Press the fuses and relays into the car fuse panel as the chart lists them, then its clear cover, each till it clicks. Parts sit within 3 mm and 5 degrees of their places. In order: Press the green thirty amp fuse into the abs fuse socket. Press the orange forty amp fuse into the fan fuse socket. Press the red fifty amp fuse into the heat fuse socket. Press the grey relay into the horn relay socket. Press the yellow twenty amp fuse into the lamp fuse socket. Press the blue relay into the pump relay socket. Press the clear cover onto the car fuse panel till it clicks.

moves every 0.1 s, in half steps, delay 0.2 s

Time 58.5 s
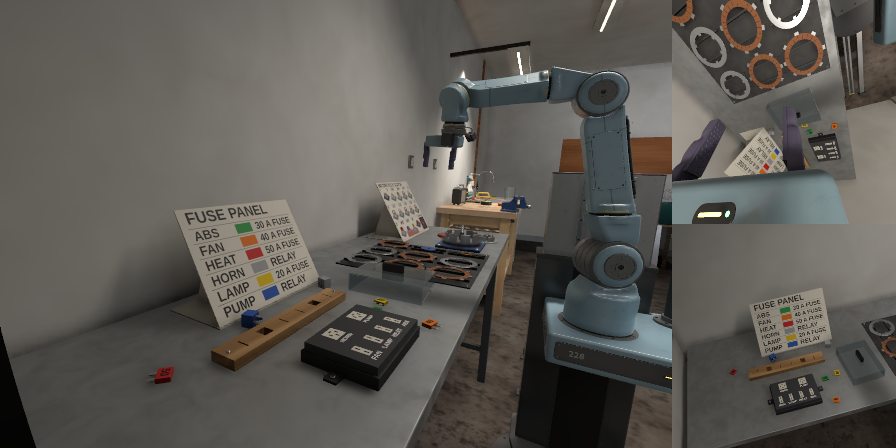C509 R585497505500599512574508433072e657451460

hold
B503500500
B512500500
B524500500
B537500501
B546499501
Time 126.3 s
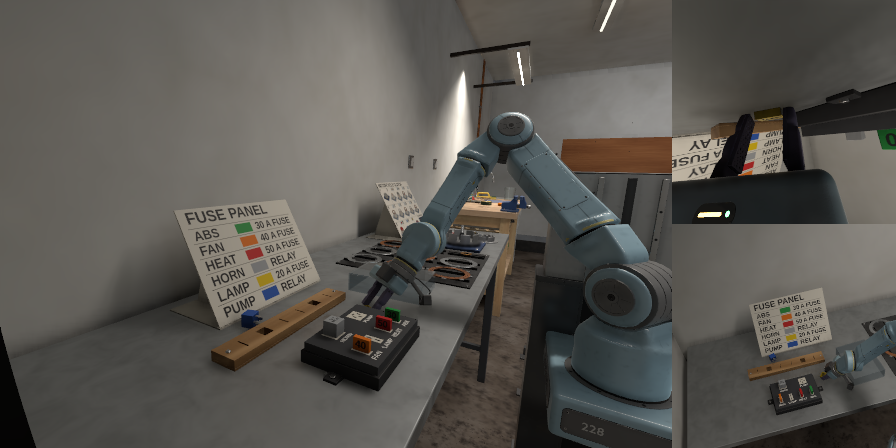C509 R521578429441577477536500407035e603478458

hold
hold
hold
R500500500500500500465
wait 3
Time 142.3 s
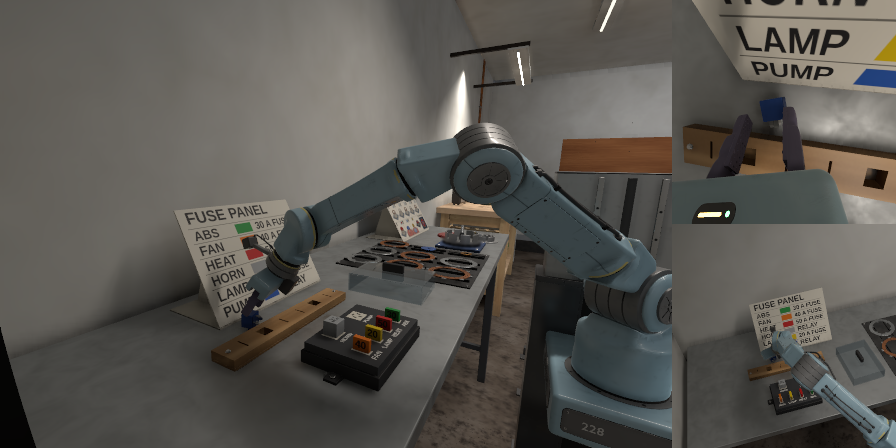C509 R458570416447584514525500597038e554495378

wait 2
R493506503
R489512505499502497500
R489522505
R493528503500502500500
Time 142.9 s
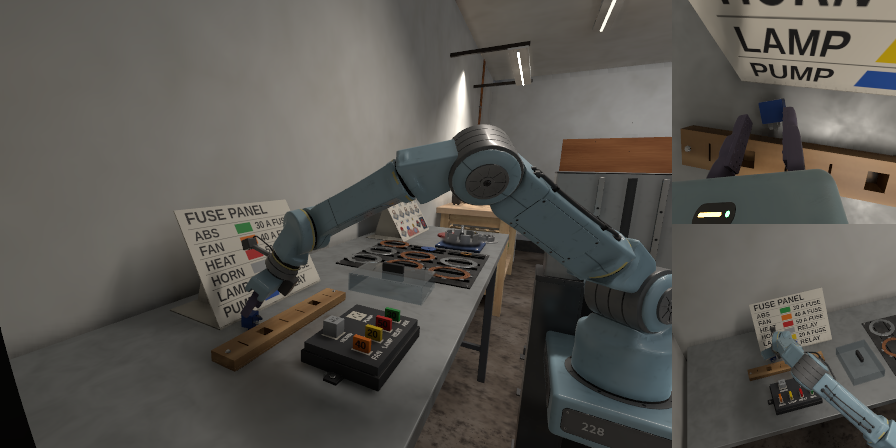C509 R457571417447584514526500597038e553497378

R497528501
R500522500
R500512500
R499506502
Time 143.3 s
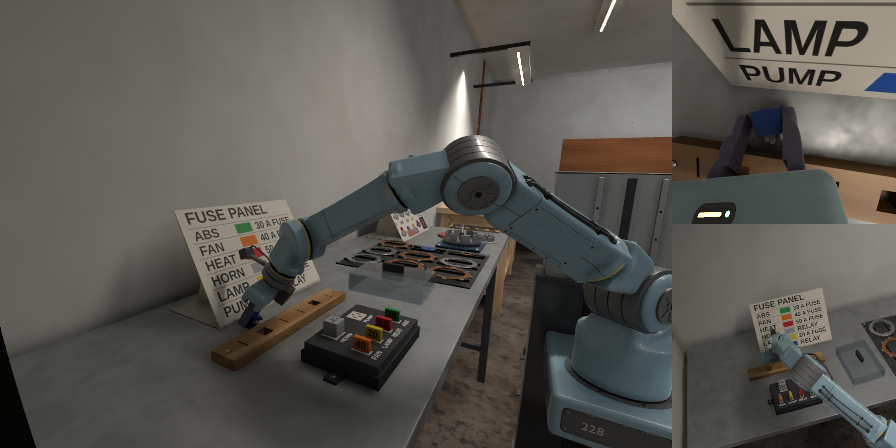C509 R456576417448584514526500596038e551500378

hold
hold
hold
R500500500500500500486
hold
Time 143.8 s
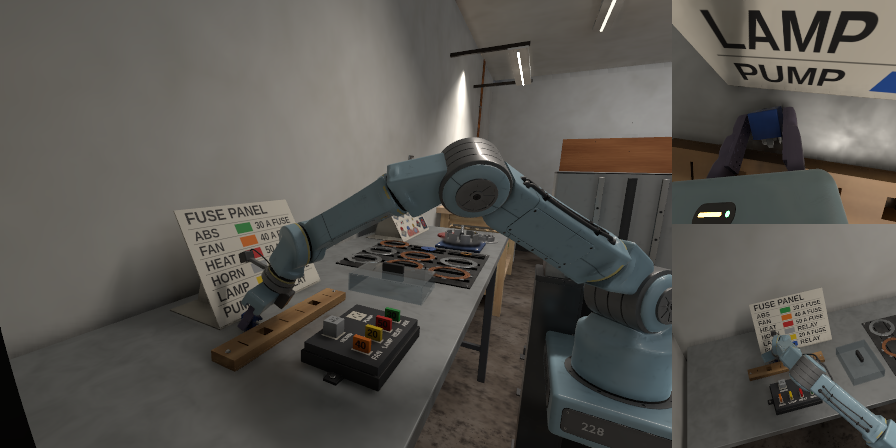C509 R456578417448584514526500596038e551500378

hold
hold
R502488501500498500500
R504470501500496500495
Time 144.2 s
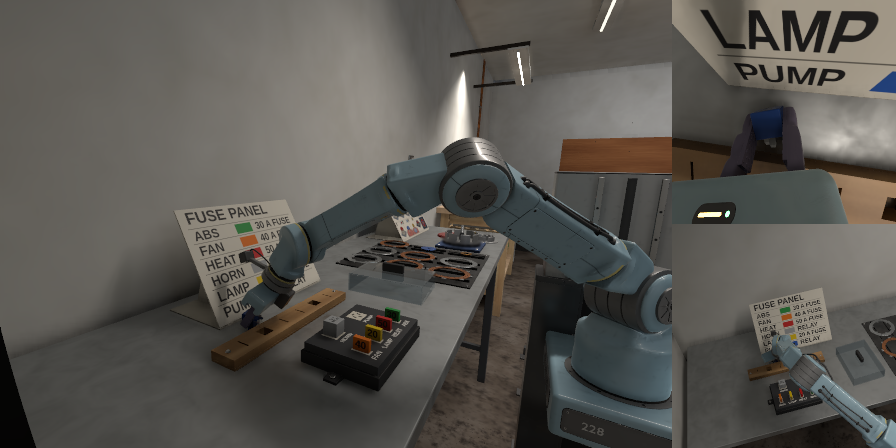C509 R456578417448584514526500596027e551501378

R516452505500486500500
R534446510500468500500
R556448517498454499500
R573456520498446499500
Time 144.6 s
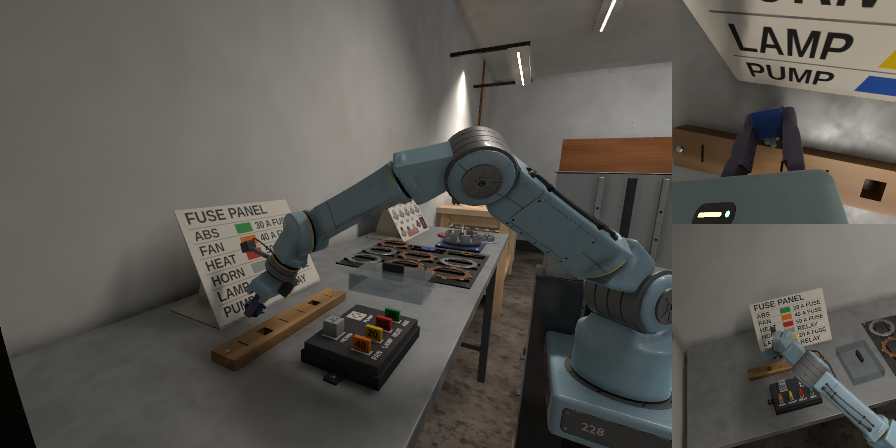C509 R459571418447584510518500598027e553496380

R586466523500442500500e568426604
R592478524500442500500
R594490524498442499500
R600502523498442499500
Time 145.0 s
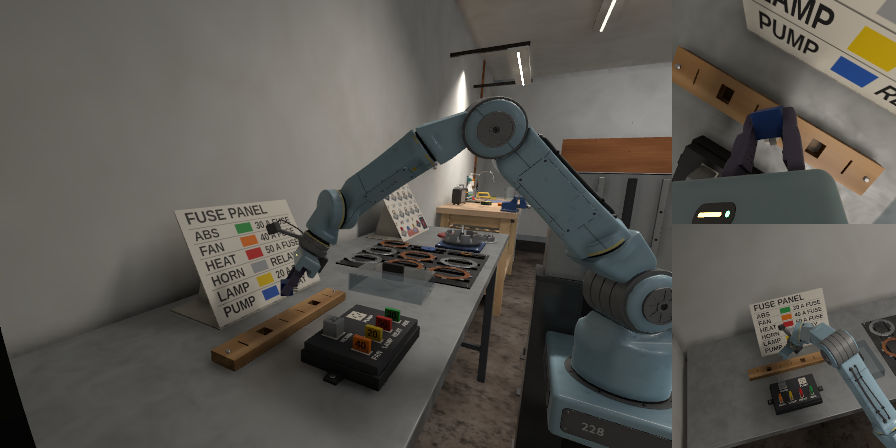C509 R475562422447584489478500598027e566479400

R598512526500442500500
R594524524498440499500
R584538522498440499500
R570552517498444499500
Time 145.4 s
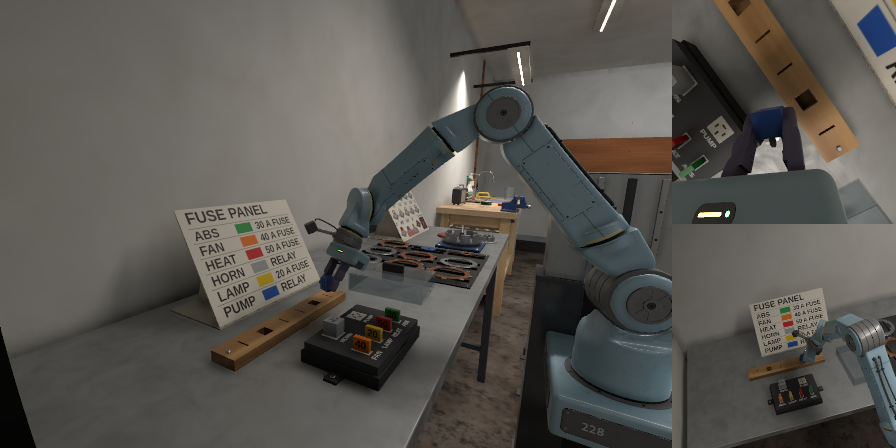C509 R499564428459584465435500576027e579471419

R547556512500458500500
R526554508501474498500
R511538502
R503520499500498500500
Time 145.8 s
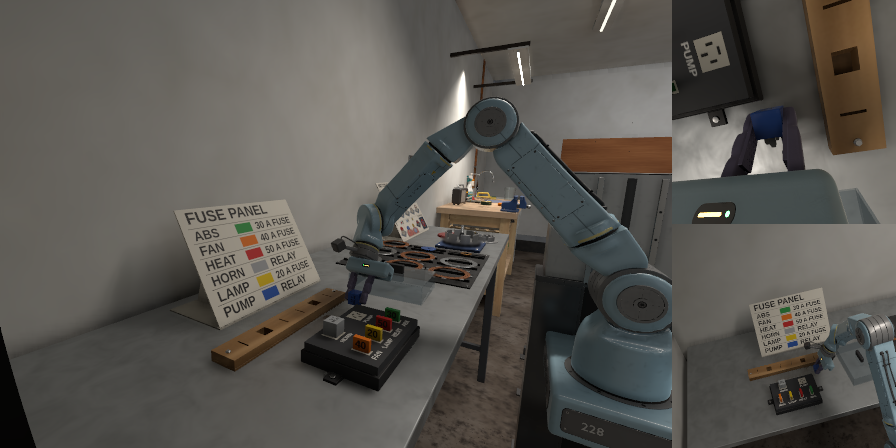C509 R510575431472584453414500551027e577476429

R502508501
hold
hold
hold
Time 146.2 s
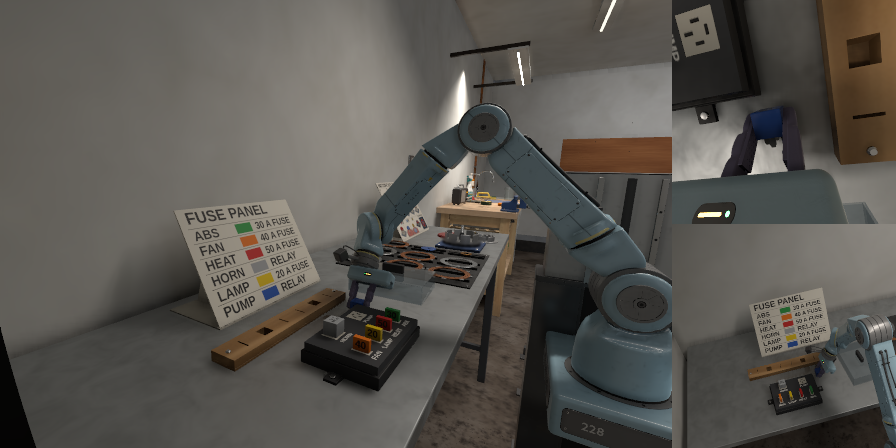C509 R510577431472584453414500551027e576477430

R500500500500500500510
R500500500500500500507
hold
hold
hold
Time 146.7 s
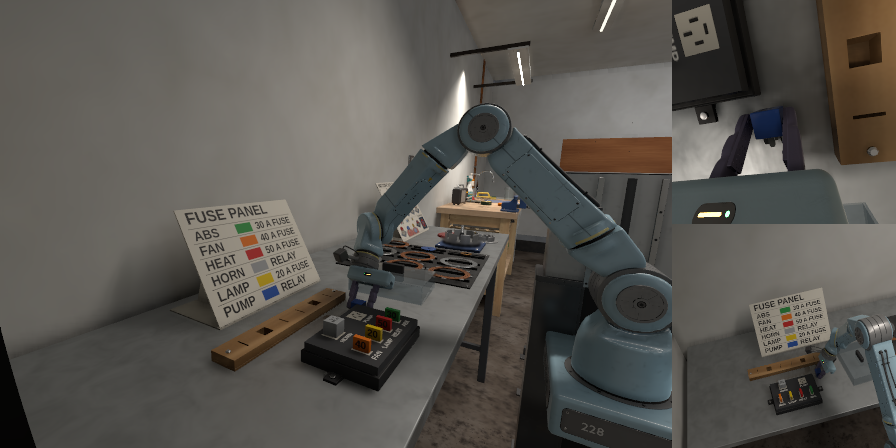C509 R510577431472584453414500551034e576477430

R499498502
R499496502505500496500
R499498502517500489500
R498500499528500483500
R498498499537500477500
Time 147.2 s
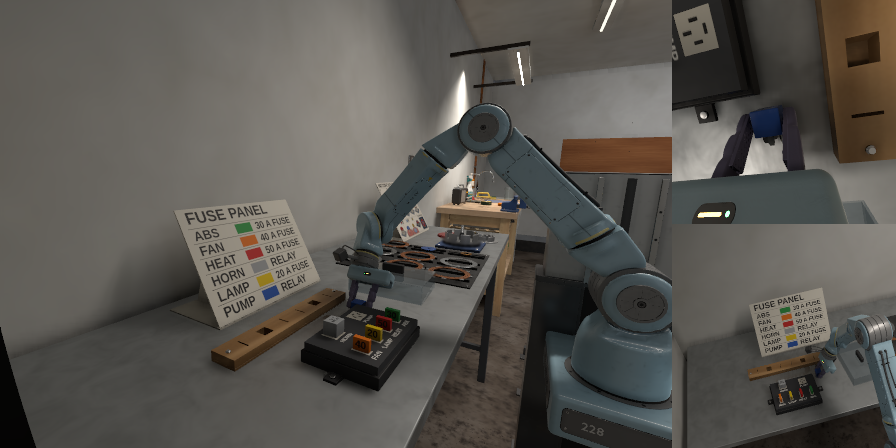C509 R510577431473585454414500551034e576477429

R500498500543500475500
R500498500545500475500
R500500500546500473500e472510415
R499500502546500473500
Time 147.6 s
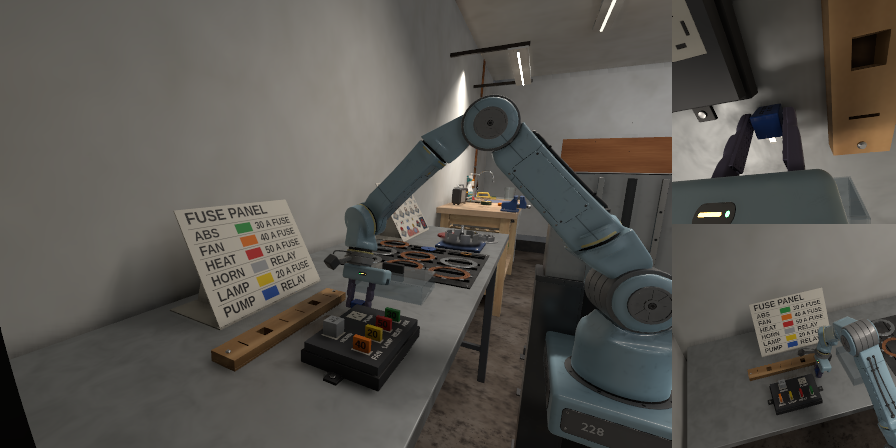C509 R510577431490598482414501551034e571476409

R499502502549500473500
R500502500546500473500
R500504500546500473500
R501504503545500475500
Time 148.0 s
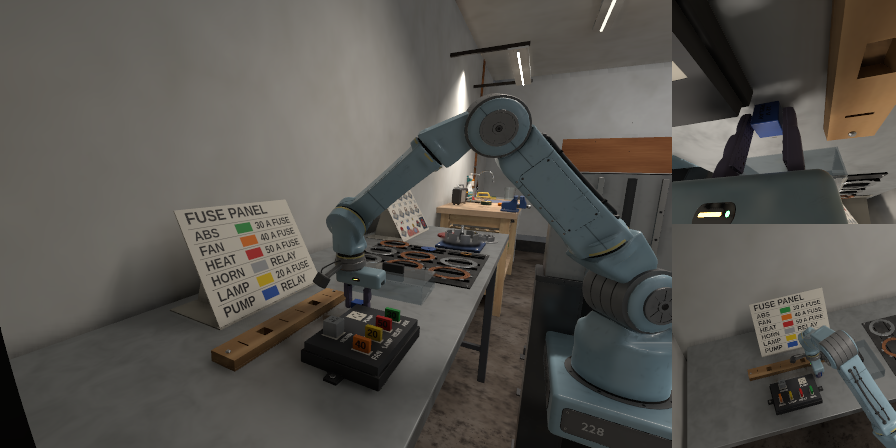C509 R510577432508599512414500551034e566479395

R500504500539500478500
R502502501528500483500
R500502500517500489500
R500500500508500496500
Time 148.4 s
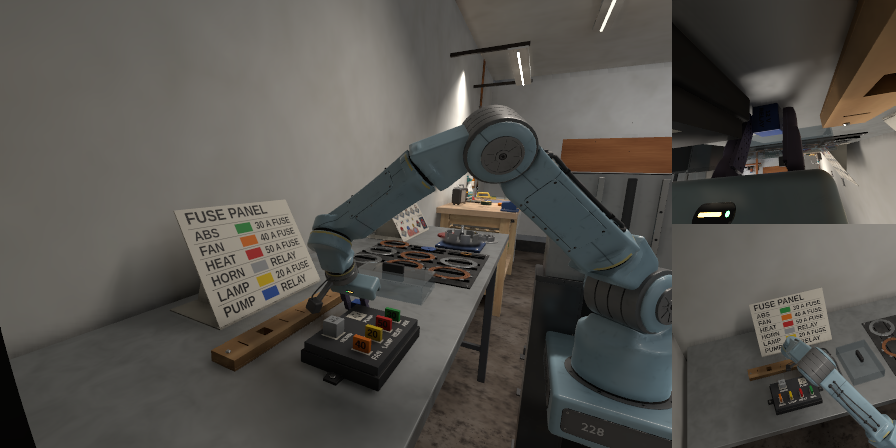C509 R510577432525587542414500551034e559489379

hold
hold
R500502500
hold
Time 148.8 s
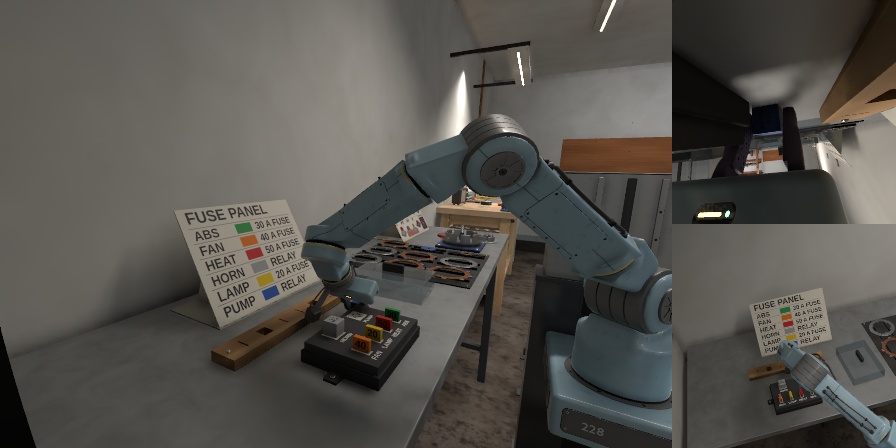C509 R510577432529582549414500551034e557492375

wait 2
R503498502500504500500
R505496503502506501500
hold
R502498501500502500500
hold
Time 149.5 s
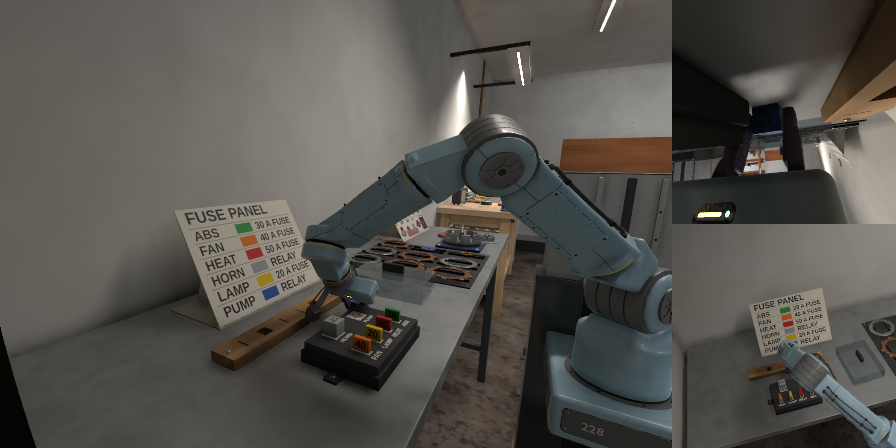C509 R510577432530582549415500553034e557492375

hold
hold
R500500500500500500466
hold
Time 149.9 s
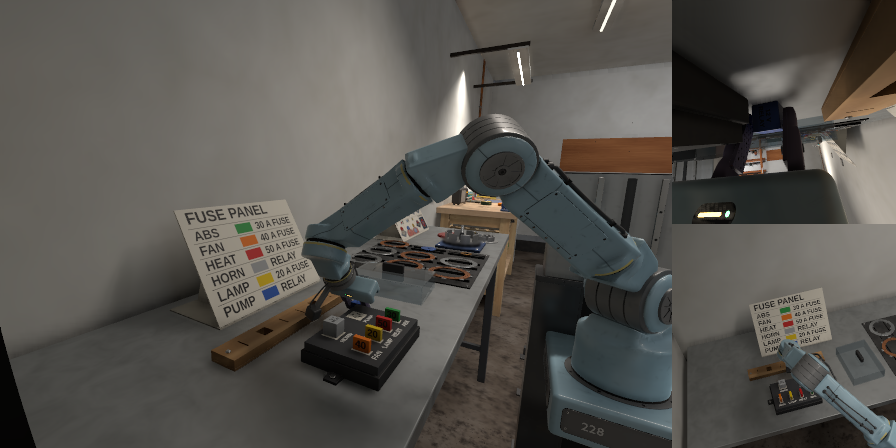C509 R511577432531582549415500553034e557492375

hold
hold
hold
hold
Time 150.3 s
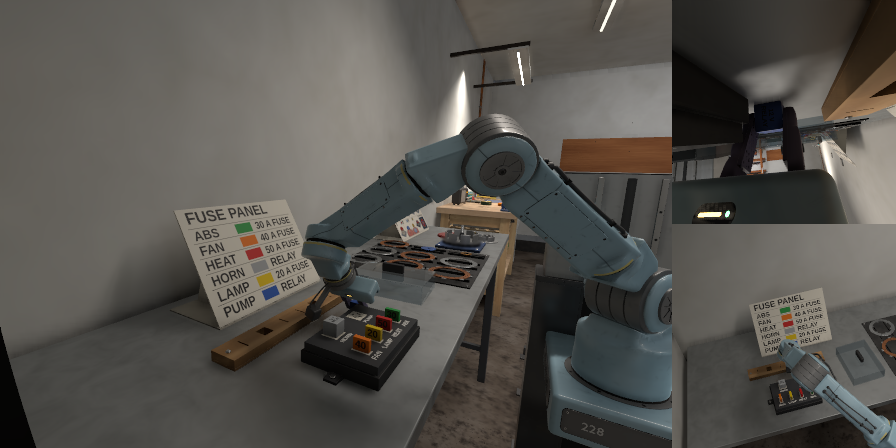C509 R511577432531582549415500553027e557492375

R500498500
R500484500496500502500
R500470500488500507500
R501464498473500516500
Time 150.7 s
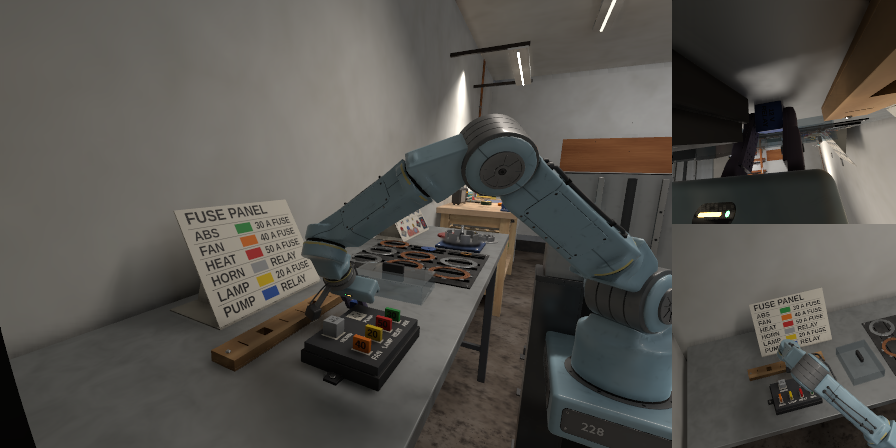C509 R510575432530583548415500553027e558491376

R499462494459500526500
R499462490450500532500
R498464482444500535500e560434590
R497464476441500535500
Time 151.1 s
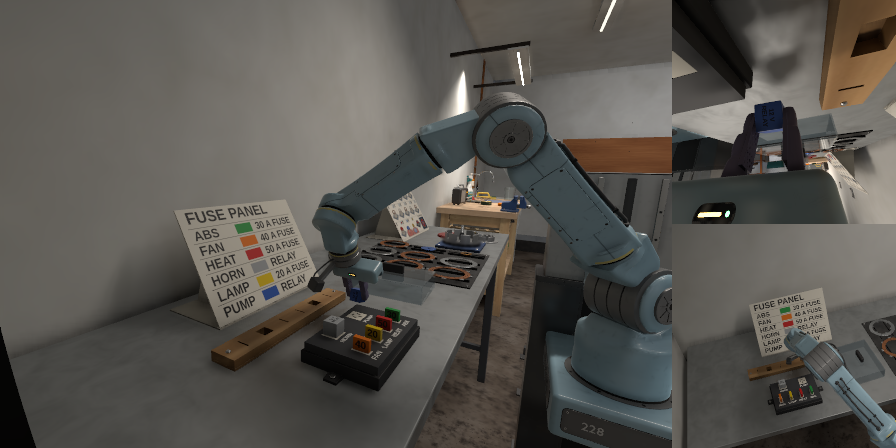C509 R510568431517595528415500553027e564482384

R497464469440500537500
R496470459440498537500
R494476451441498535500
R493482445441498535500
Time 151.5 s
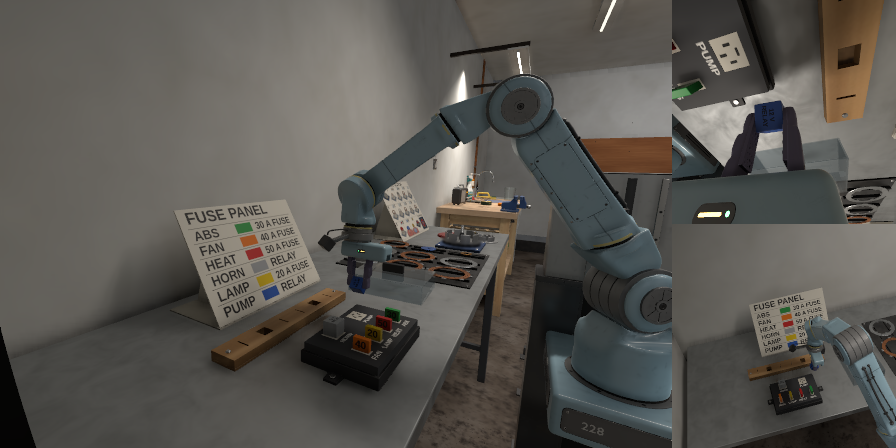C509 R510560424487597479415500553027e579468405

R494490441440498537500
R495500446442498536500
R495510456450498529500
R495518471465500520500
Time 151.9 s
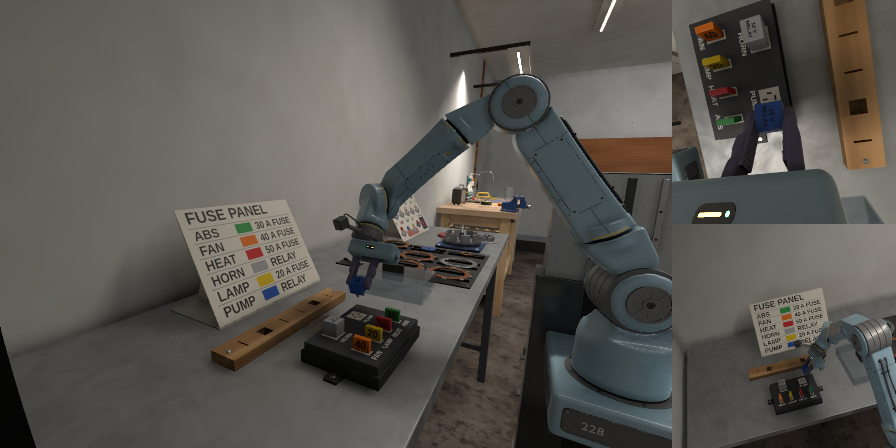C509 R508558414467577445415500552027e584467415

R497524486481500511500
R500520493
R501512498497500501500
hold
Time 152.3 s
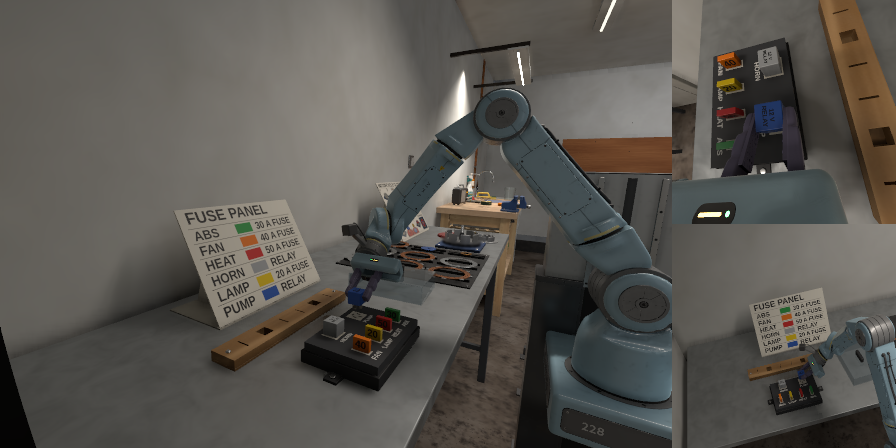C509 R508562408458558430414500552027e580472424

hold
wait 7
R500502500
R498506499
R499510497
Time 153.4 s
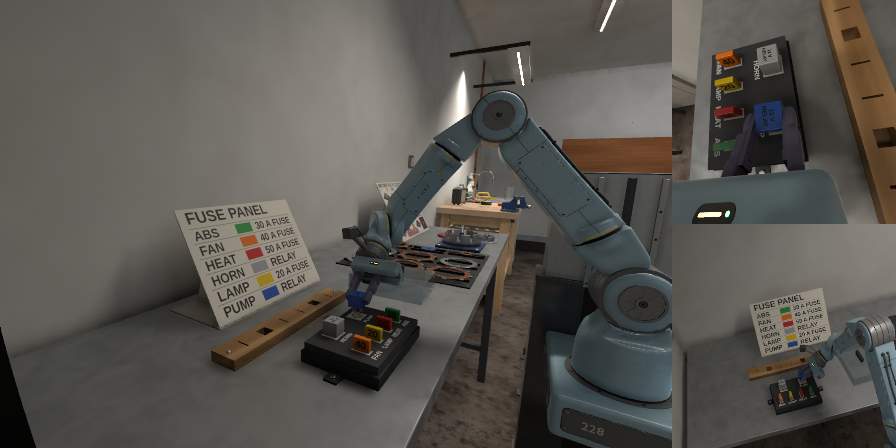C509 R508562408458558430415500552027e580472425

R501510498
R502510501
R499510502
R500510500
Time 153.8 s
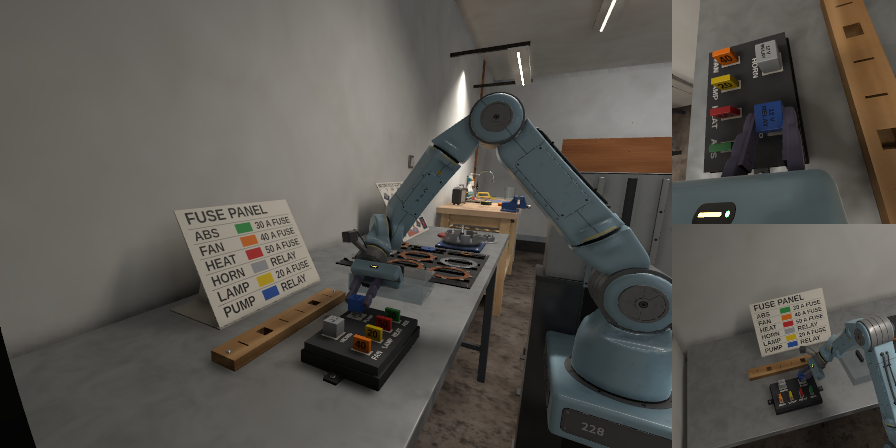C509 R508565408458558430415500552027e579473425

R500514500502500501500
R500520500
R498524499
R498528499
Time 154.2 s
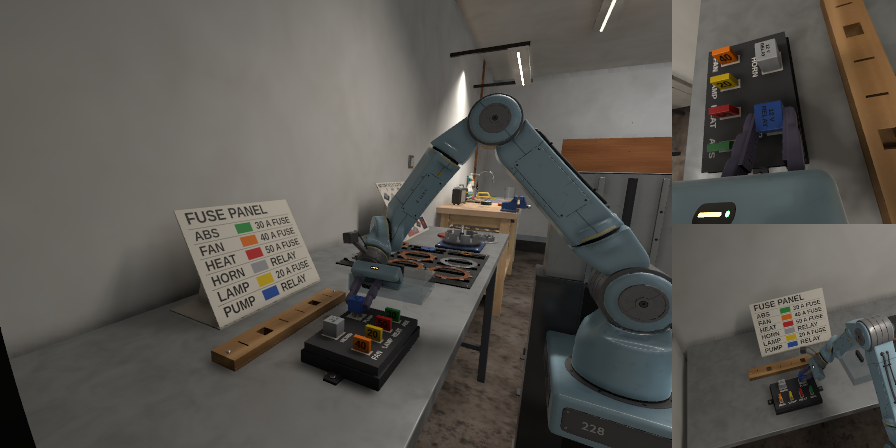C509 R508565408457556429414500552027e579473426

R498532499
R497536498
R497502501503500499500
R497502501504500498500
